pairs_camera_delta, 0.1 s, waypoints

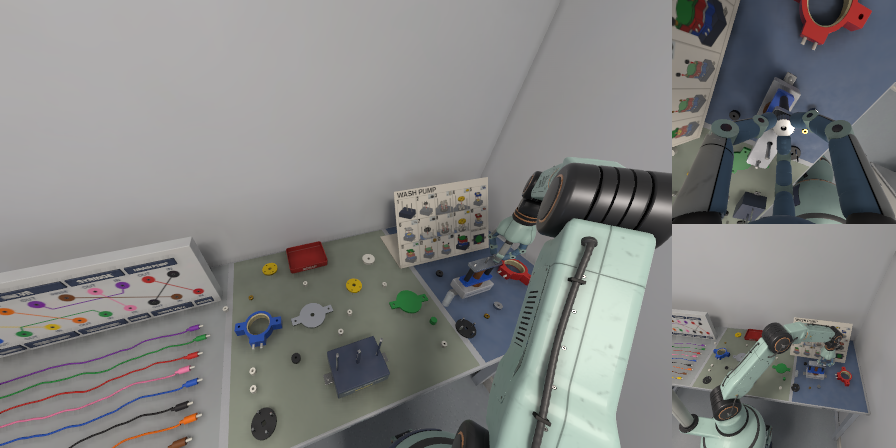R 530 103 729, -1 77 64, 28 61 -74, 19, tips 0 -18 146, 15 8 146, -16 9 146. Base. Camera 700, 0 -77 -64

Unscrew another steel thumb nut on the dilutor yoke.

position x=-1 y=+0 z=+0 rotation rx=-0.3 ry=-8.7 rz=-7.3 grip=-15 thumb thumb_x=+0 thumb_y=+10 thumb_z=-4 index index_x=-13 index_y=-7 index_z=-7 middle middle_x=+12 middle_y=-6 middle_z=-6 | base forward=+0 left=+0 turn_left=+0.0
